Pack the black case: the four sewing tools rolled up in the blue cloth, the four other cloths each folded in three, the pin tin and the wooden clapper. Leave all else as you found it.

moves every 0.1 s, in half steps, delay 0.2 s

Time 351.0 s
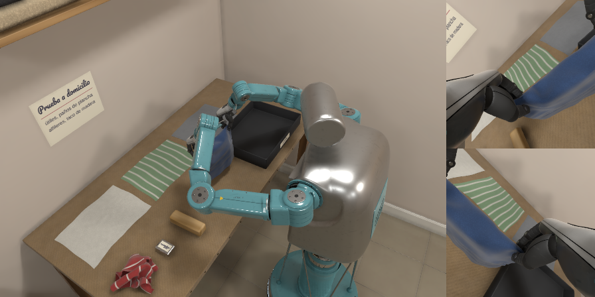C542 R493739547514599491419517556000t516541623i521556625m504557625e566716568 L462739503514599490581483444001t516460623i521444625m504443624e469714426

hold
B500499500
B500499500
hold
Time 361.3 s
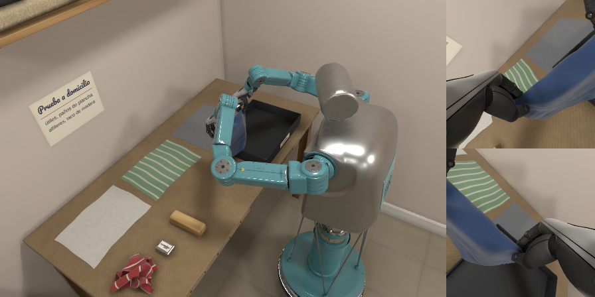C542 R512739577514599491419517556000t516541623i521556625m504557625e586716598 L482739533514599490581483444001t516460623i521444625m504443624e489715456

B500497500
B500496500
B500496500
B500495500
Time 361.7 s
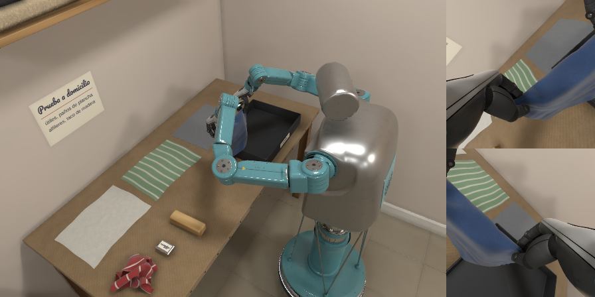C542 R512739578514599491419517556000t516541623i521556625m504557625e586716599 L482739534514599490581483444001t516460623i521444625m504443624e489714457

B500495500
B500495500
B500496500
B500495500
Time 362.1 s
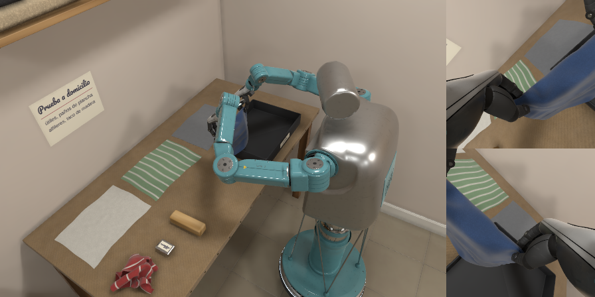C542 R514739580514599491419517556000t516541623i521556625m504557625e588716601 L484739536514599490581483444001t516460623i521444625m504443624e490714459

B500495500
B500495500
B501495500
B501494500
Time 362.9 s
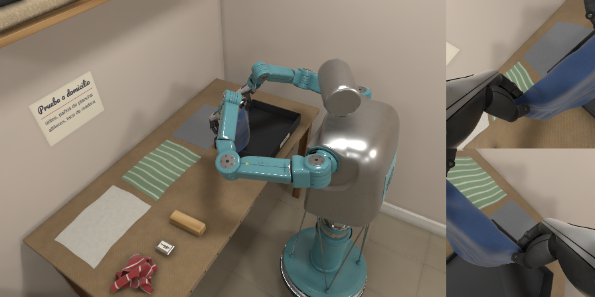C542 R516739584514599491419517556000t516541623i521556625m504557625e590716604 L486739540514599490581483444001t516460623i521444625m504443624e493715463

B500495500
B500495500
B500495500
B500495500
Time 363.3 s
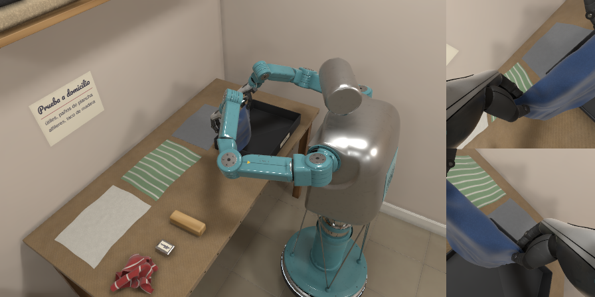C542 R517739586514599491419517556000t516541623i521556625m504557625e591716606 L487739542514599490581483444001t516460623i521444625m504443624e494714465

B500495500
B500495500
B500496500
B500496500
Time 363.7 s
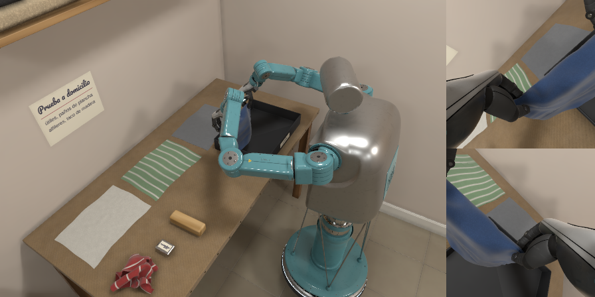C542 R518739587514599491419517556000t516541623i521556625m504557625e592716608 L488739544514599490581483444001t516460623i521444625m504443624e495714467

B501496500
B501497500
B500497500
B500497500
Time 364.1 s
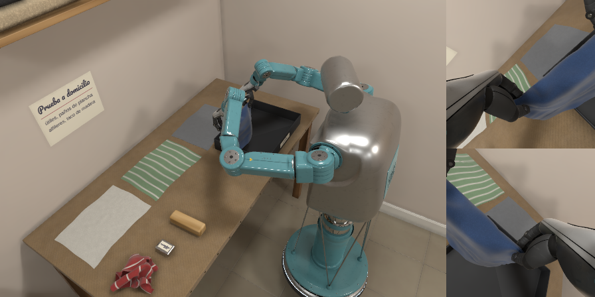C542 R519739589514599491419517556000t516541623i521556625m504557625e593716610 L489739545514599490581483444001t516460623i521444625m504443624e496714468

hold
B500498500
hold
hold
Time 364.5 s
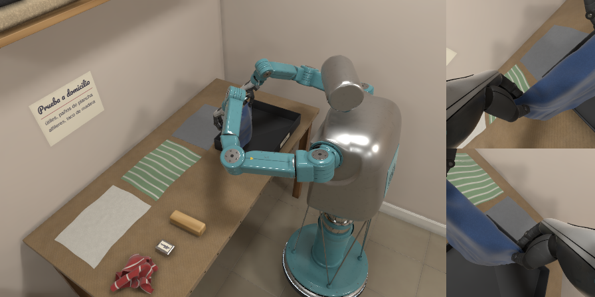C542 R520739590514599491419517556000t516541623i521556625m504557625e594716611 L490739546514599490581483444001t516460623i521444625m504443624e497714469

B500499500
hold
hold
hold
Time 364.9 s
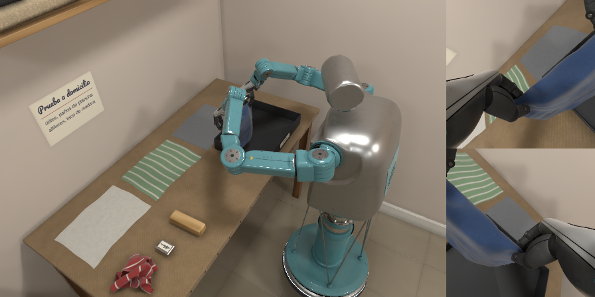C542 R520739590514599491419517556000t516541623i521556625m504557625e594716611 L490739547514599490581483444001t516460623i521444625m504443624e497714470

hold
B500499500
B500498500
B500498500
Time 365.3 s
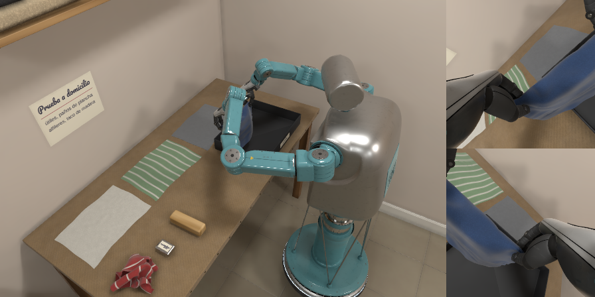C542 R520739590514599491419517556000t516541623i521556625m504557625e594716611 L490739547514599490581483444001t516460623i521444625m504443624e497714470

B500498500
B500497500
B500497500
B500497500
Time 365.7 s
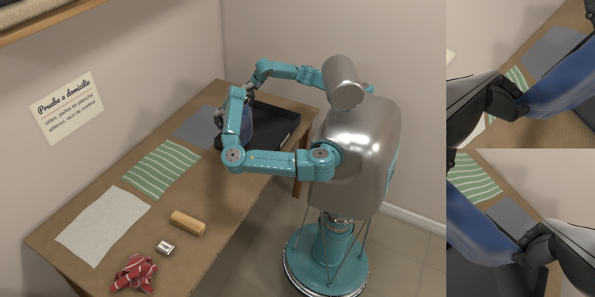C542 R521739591514599491419517556000t516541623i521556625m504557625e595716612 L491739547514599490581483444001t516460623i521444625m504443624e498714470

B500497500
B500496500
B500496500
B500496500
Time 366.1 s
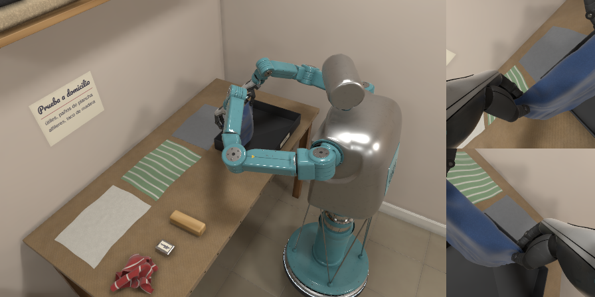C542 R522739592514599491419517556000t516541623i521556625m504557625e595716613 L491739548514599490581483444001t516460623i521444625m504443624e498714471

B500495500
B500495500
B500495500
B501495500
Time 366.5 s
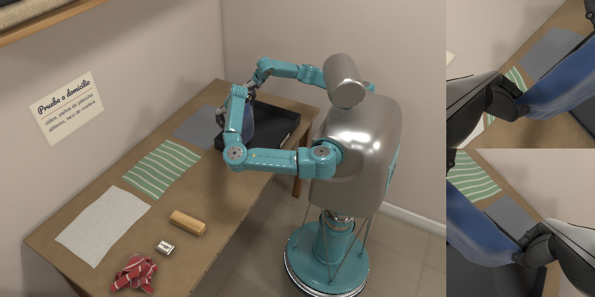C542 R523739594514599491419517556000t516541623i521556625m504557625e597716615 L493739550514599491581483444001t516460623i521444625m504443624e500714473

B501495500
B500495500
B500495500
B500495500
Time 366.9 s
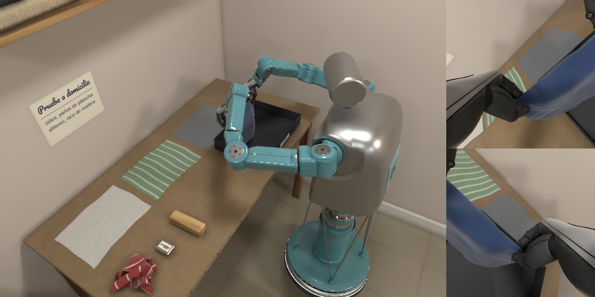C542 R524739596514599491419517556000t516541623i521556625m504557625e598716617 L494739552514599490581483444001t516460623i521444625m504443624e501714475

B500494500
B500494500
B500495500
B500495500
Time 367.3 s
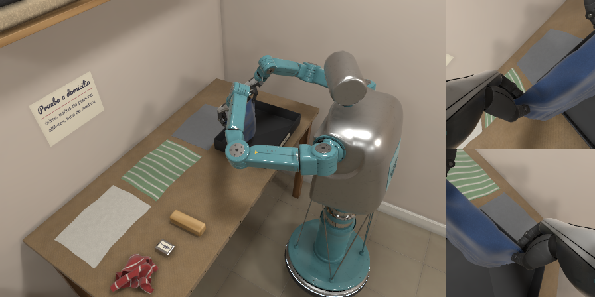C542 R525739598514599491419517556000t516541623i521556625m504557625e599716618 L495739554514599490581483444001t516460623i521444625m504443624e502714477

B500495500
B500495500
B500495500
B500495500
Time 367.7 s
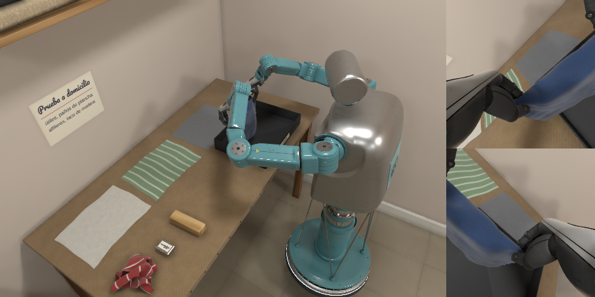C542 R526739599514599491419517556000t516541623i521556625m504557625e600716620 L496739556514599490581483444001t516460623i521444625m504443624e503714479

B501495500
B501495500
B500496500
B500496500
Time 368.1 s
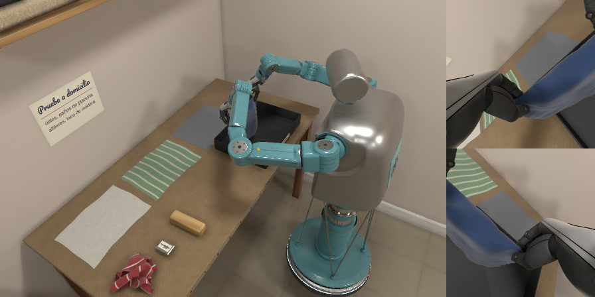C542 R528739601514599491419517556000t516541623i521556625m504557625e601716622 L497739558514599490581483444001t516460623i521444625m504443624e504714481

B500497500
B500497500
B500497500
B500497500
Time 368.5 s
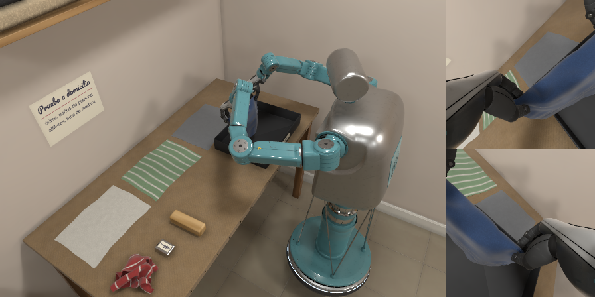C542 R528739603514599491419517556000t516541623i521556625m504557625e602716624 L498739559514599490581483444001t516460623i521444625m504443624e505714482

B500498500
B500498500
hold
B500499500
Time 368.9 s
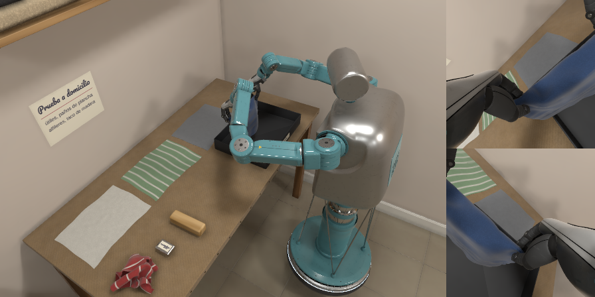C542 R529739604514599491419517556000t516541623i521556625m504557625e603716625 L499739560514599490581483444001t516460623i521444625m504443624e506714483

hold
hold
B500499500
hold
hold
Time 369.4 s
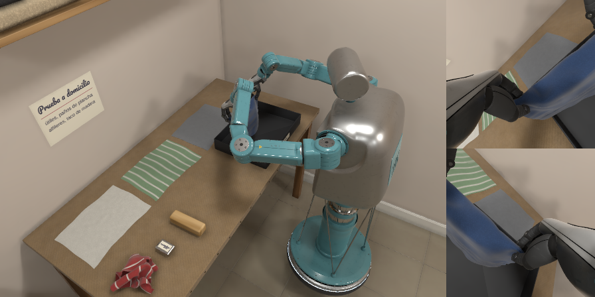C542 R529739604514599491419517556000t516541623i521556625m504557625e603716625 L499739561514599490581483444001t516460623i521444625m504443624e506714484

B500499500
B500498500
hold
B500498500
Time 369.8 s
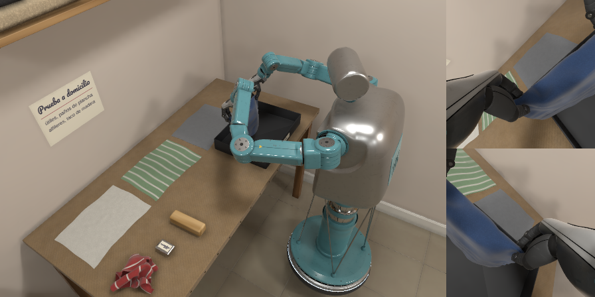C542 R529739604514599491419517556000t516541623i521556625m504557625e603716625 L499739561514599490581483444001t516460623i521444625m504443624e506714484

B500497500
B500497500
B500497500
B500496500
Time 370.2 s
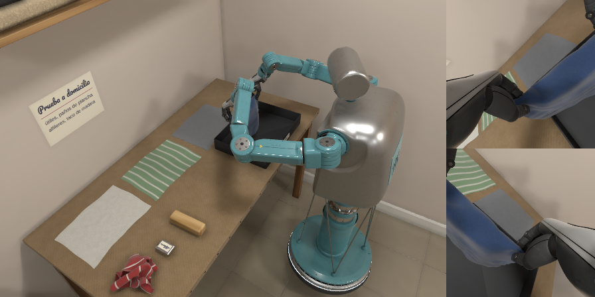C542 R530739605514599491419517556000t516541623i521556625m504557625e604716626 L500739562514599491581483444001t516460623i521444625m504443624e507714485

B500496500
B500496500
B500496500
B501495500
